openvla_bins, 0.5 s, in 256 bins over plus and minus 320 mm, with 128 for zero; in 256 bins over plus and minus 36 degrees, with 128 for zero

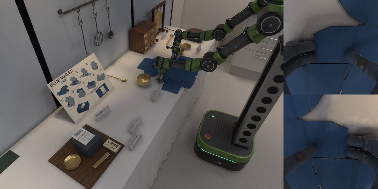R 289 -309 1837, -6 81 59, 41 -52 75, 49, tips 0 -33 129, 12 33 130, -12 33 130. L 166 -128 1635, 4 66 75, 41 -69 59, 48, tips 0 33 129, 12 -33 130, -12 -33 130. Base. Camera 1006, 1 -74 -67

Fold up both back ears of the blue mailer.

127 121 120 123 121 136 95 128 128 128 128 128 128 128 128 128 129 119 122 138 126 130 95 128 128 128 128 129 128 128 128 128 128 128 128
